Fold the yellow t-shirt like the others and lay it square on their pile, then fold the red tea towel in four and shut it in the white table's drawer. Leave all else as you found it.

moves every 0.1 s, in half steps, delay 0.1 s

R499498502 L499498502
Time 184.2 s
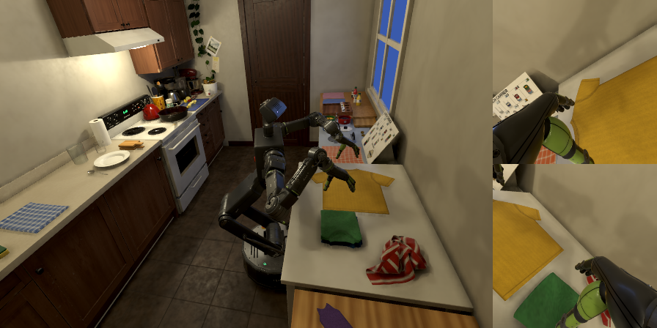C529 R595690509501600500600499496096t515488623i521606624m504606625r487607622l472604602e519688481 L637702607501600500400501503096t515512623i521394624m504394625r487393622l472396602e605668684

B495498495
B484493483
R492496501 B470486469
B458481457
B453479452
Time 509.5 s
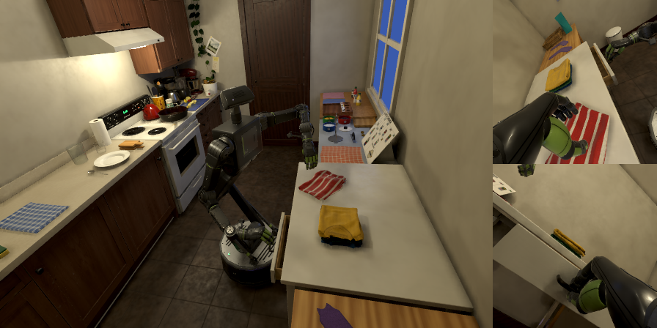C529 R511762506576562481560421486000t515537624i520550625m504551624r488552622l472550610e419729572 L575704596500600500495500600051t515486625i521420625m503419626r487419622l472417610e582655696

R451494514i499482491m500495497l502497499e460480510
R451494514
R451494514
R451494514
R451494514i498483492
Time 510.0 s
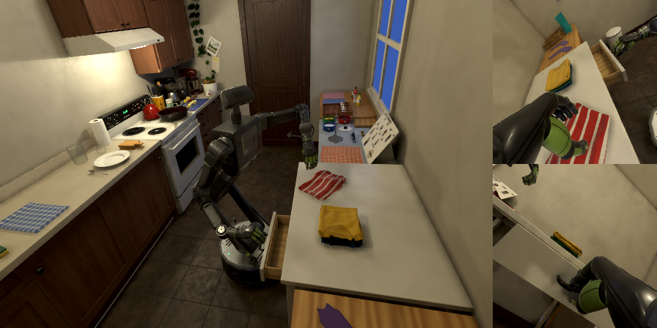C529 R499762508576562481560421486000t515537624i521550625m504551624r488552622l472550610e410725576 L575704596500600500495500600051t515486625i521420625m503419626r487419622l472417610e582655695

R454494514
R458494512
R463494513
R467494511e481486510
R470494511e481486507
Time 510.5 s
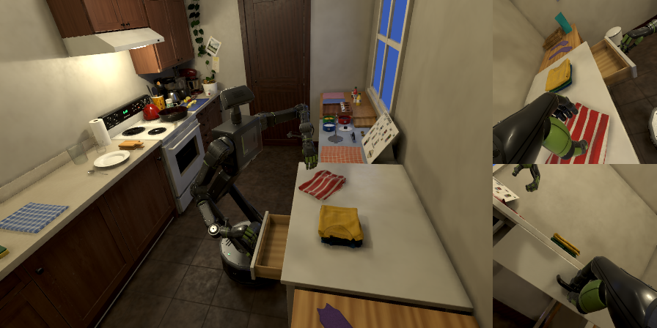C529 R488762511576562481560421486000t515537624i521550625m504551624r488552622l472550610e406722580 L575704596500600500495500600051t515486625i521420625m503419626r487419622l472417610e582655695

R474494509
R478494507
R485494505
hold
hold
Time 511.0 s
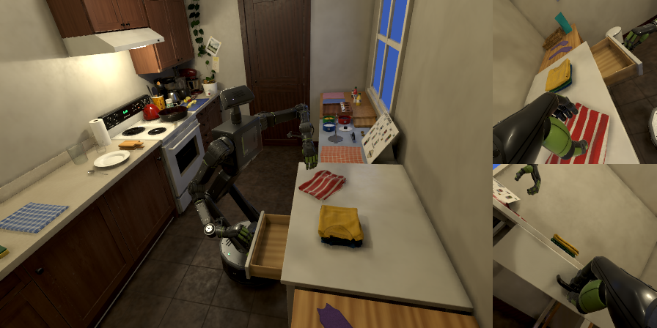C529 R482762512576562481560421486000t515536624i521550625m504551624r488552622l472550610e403720581 L575704596500600500495500600051t515486625i521420625m503419626r487419622l472417610e582655695

hold
R490494505
R484494507
R477494509
R471492509
R470492511
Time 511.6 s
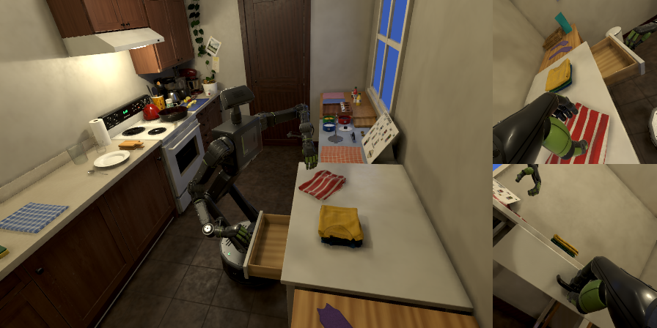C529 R480762513576562481560421486000t515536624i521550625m504551624r488552622l472550610e402719582 L575704596500600500495500600051t515486625i521420625m503419626r487419622l472417610e582655695

R470492511
R470492511
R470492511
R471492509
R474492509
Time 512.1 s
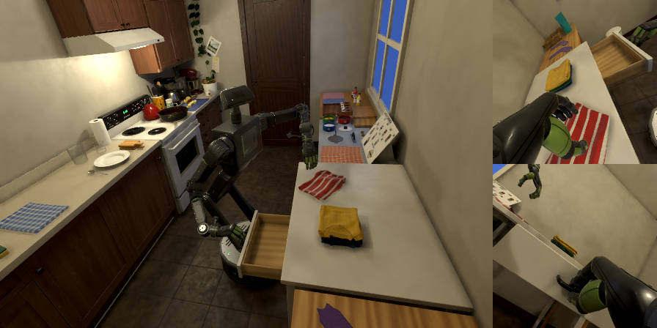C529 R472762515576562481560422486000t515536624i521550625m504551624r488552622l472550610e400717585 L575704596500600500495500600051t515486625i521420625m503419626r487419622l472417610e582655695

R477492509e488488505
R481492507i499484492r500496498l502497498e489490504
R488492505e492494503
Re495496503
hold
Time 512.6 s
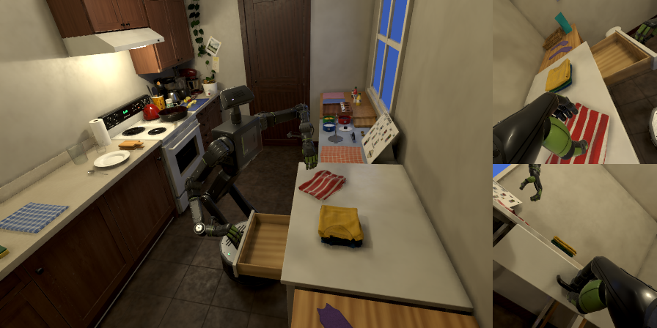C529 R468762516576562481560422486000t515536624i519550625m504551624r487552622l472550609e398715586 L575704596500600500495500600051t515486625i521420625m503419626r487419622l472417610e582655695

Ri500483492
R496492502
R490492505
R484492507i498485493m501495498
R479492509
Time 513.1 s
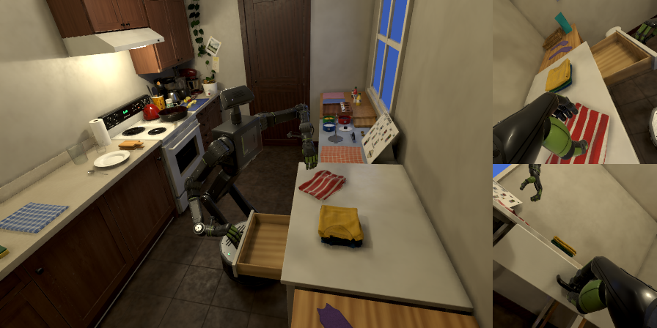C529 R467762516576562481560422486000t515536624i522550625m504551624r487552622l472550609e398715586 L575704596500600500495500600051t515486625i521420625m503419626r487419622l472417610e582655695

R479492509
R478492507i500483492l502497499
R479492506
R479492506
R482492506
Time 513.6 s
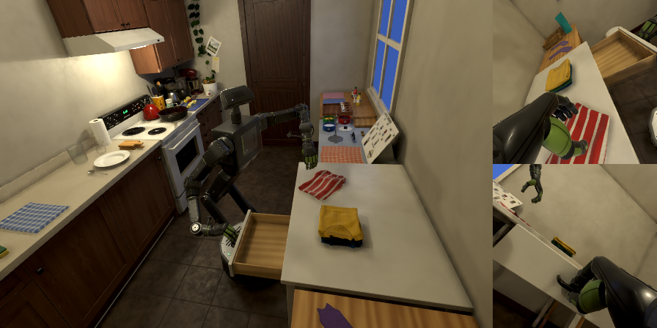C529 R462762517576562481560422486000t515536624i521550625m504551624r487552622l472550609e397714587 L575704596500600500495500600051t515486625i521420625m503419626r487419622l472417610e582655695

R488492505i498484493m500495497
hold
hold
Rt504533484i496486493l501497499
R496492505
R489492507
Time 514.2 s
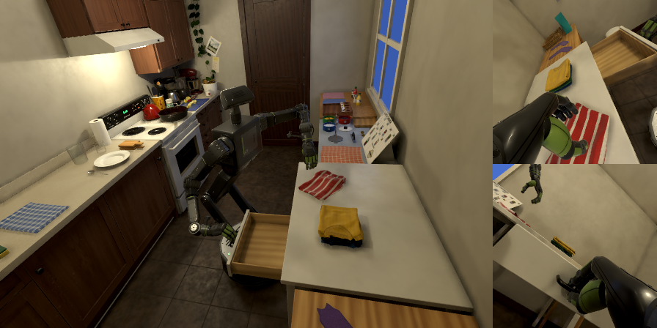C529 R460762517576562481560422486000t515536624i525550625m504550624r487552622l473550609e396713587 L575704596500600500495500600051t515486625i521420625m503419626r487419622l472417610e582655695

R484492507i493488495
R479492509
R479492509i494487494
R478492507i496484492
R479492506
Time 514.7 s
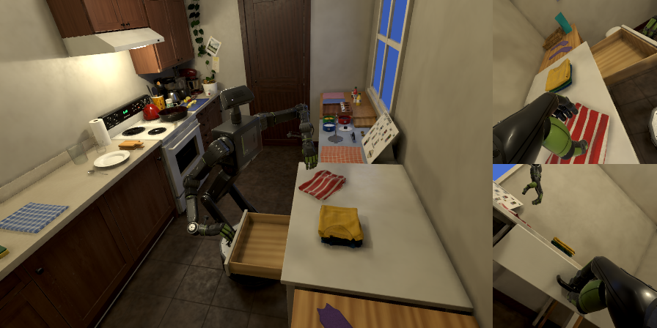C529 R457762518576562481560422486000t515536624i523550626m504551624r487552622l472550609e396713588 L575704596500600500495500600051t515486625i521420625m503419626r487419622l472417610e582655695

R481492507e489488501
R482492506
R488492505501500498500
Rt505533484l503497498
hold
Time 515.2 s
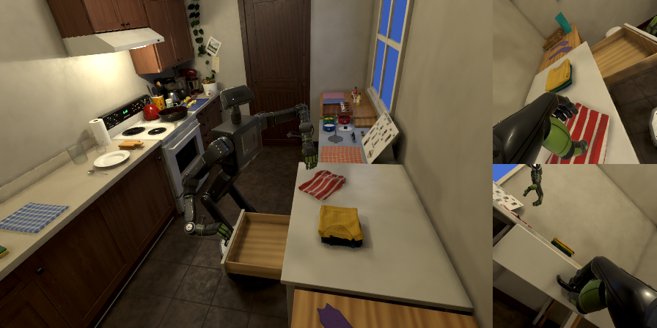C529 R453762519576562481560421486000t515536624i523550625m504550624r487552622l472550609e394711588 L575704596500600500495500600051t515486625i521420625m503419626r487419622l472417610e582655695

hold
R490492505
R482494506
R479494506
R481494507
R482494506
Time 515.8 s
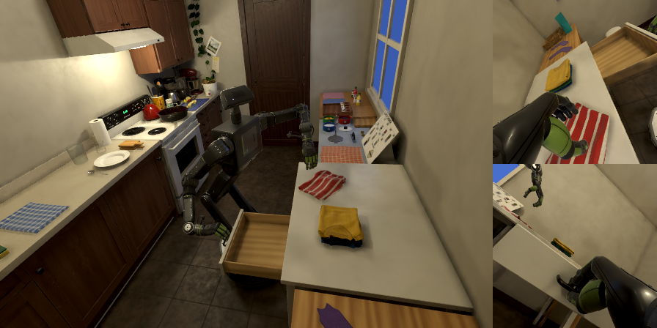C529 R451762520576562481560421486000t515537624i523550625m504550624r487552622l473550609e394711588 L575704596500600500495500600051t515486625i521420625m503419626r487419622l472417610e582655695

R482494506
R485494505i496484492r501495498l502498499
R486494504
R489494504
hold
